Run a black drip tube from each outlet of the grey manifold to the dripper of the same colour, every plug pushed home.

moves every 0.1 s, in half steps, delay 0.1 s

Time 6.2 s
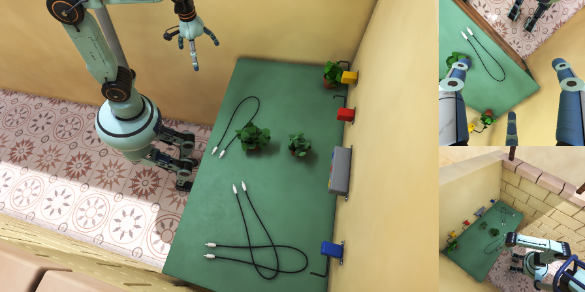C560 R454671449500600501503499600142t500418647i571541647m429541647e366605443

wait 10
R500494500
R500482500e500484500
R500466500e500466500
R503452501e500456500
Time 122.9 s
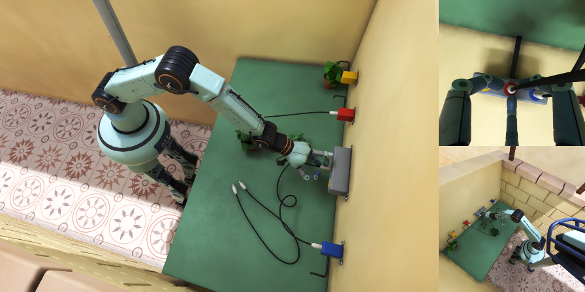C560 R558724342580551470547476585026t500478633i518510633m481511633e451629382

R502502499486484473500t500504500i495497500m505498500
R502504499489484474500t500504500i495497500m505498500
R502504499490486475500t500504500i495497500m504497500
R500502500493490483500t500505500i495497500m502498500
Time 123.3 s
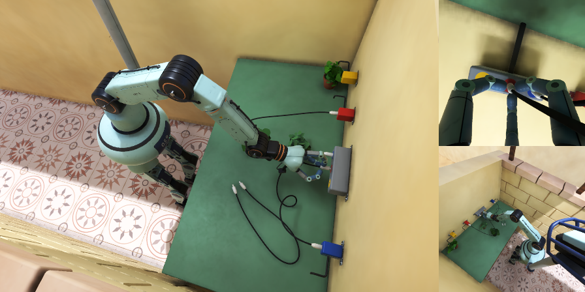C560 R559724342591532475533478592015t500483633i512507633m487508633e452634379

Rt500505499i499500499m500500499
Rt500505500
R502500499t500500499i498499498m502499499
Rt500506495i489494492m510494493
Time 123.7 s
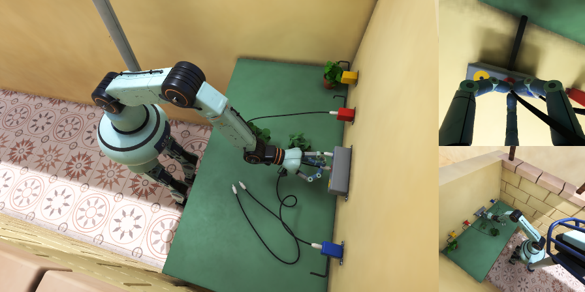C560 R559724342594525478527479594010t500488633i510506633m487508633e453637377

Rt500511491i481489485m518489486
R500498500502498503500
R500496500504496509500
R503496498504496512500t500512491
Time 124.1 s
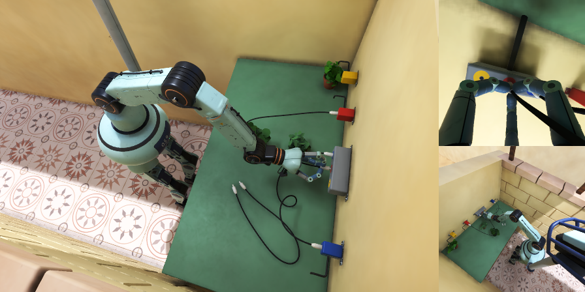C560 R559724342594526479527478594008t500488633i509505633m487507633e452636377

R507498495
R512500496t500514489i480489482m520489483
R515502497t500516488i478488480m522488481
R518502497t500517487i477487477m524487479
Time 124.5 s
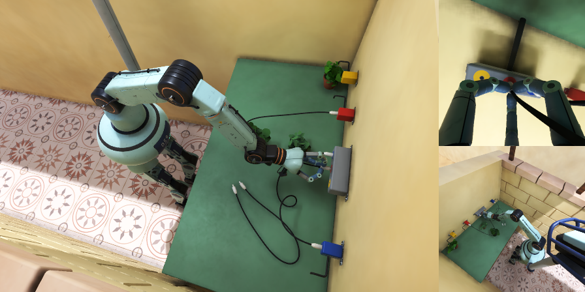C560 R559723342593531481526478594008t500488632i509505633m488507633e452635377

R517504496
R515504494
R514502493
R513500494
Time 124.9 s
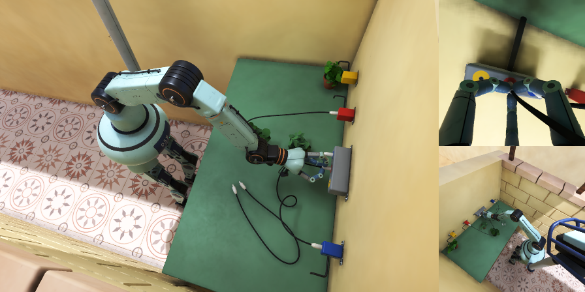C560 R560723342593531481526478594008t500488632i509505633m488507633e452636376

R514500495
R515500497
R518500497
R518502497
R517504496
